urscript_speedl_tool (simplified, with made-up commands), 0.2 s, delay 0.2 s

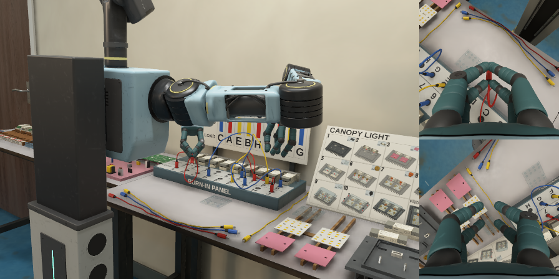R 206 270 1103, -20 98 -7, -33 0 94, 17, tips 19 -16 131, 19 16 131, -19 17 131, -19 -16 131. L -50 345 1330, 4 78 -63, -100 1 -5, 0, tips 19 4 131, 19 -6 132, -19 -8 131, -19 7 131. Base. Camera 504, 1 22 98, 100 -3 0

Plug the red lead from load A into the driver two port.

right: speedl(in_tool([0.000, 0.000, 0.000, 0.00, 0.00, 0.00]), a=5)
right: rq_move(218)
right: set_thumb([0.000, 0.000, 0.000])
right: set_index([0.000, 0.000, 0.000])
right: set_middle([0.000, 0.000, 0.000])
right: set_ring([0.000, 0.000, 0.000])
left: speedl(in_tool([-0.196, -0.013, -0.093, -0.05, -1.05, 0.13]), a=5)
left: rq_move(255)
left: set_thumb([0.000, 0.000, 0.000])
left: set_index([0.000, 0.000, 0.000])
left: set_middle([0.000, 0.000, 0.000])
left: set_ring([0.000, 0.000, 0.000])
set_base([0.000, 0.000, 0.00])
